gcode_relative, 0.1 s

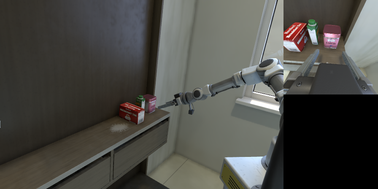R 720 202 73, 61 60 -53, 71 -71 0, 80. Camera -419 518 543, 93 -14 -33, -13 -99 7

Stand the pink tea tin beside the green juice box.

G91 G1 X-2.1 Y-2.9 Z3.8
